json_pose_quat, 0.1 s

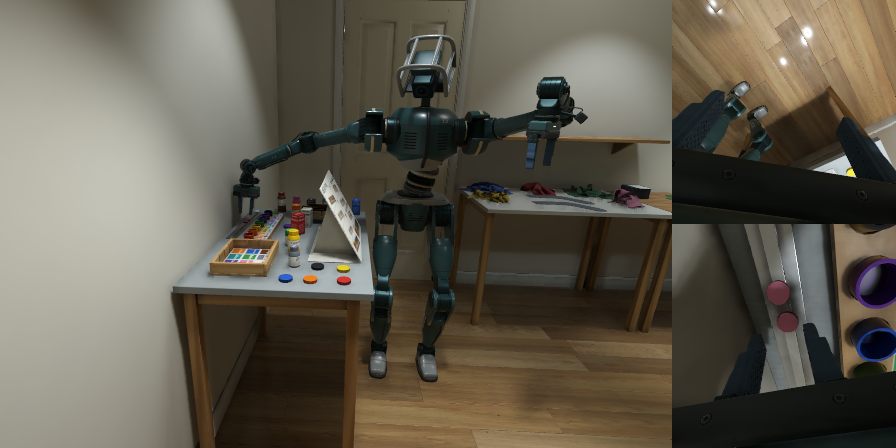R 64 -781 843, 1 -10 -99, -3 99 -10, 38. L 533 270 1161, 0 1 -100, 71 -71 0, 110. Base. Camera 1679 -251 1299, -95 -7 -29, -7 100 2
{"right": {"position": [0.064, -0.781, 0.843], "rotation": [0.006, -0.013, 0.999, -0.051], "gripper": 0.038}, "left": {"position": [0.533, 0.270, 1.161], "rotation": [0.003, -0.924, -0.382, -0.002], "gripper": 0.110}, "base": [0.000, 0.000, 0.000]}

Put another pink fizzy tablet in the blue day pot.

{"right": {"position": [0.064, -0.781, 0.835], "rotation": [0.005, -0.013, 0.998, -0.055]}, "left": {"position": [0.533, 0.269, 1.160]}}
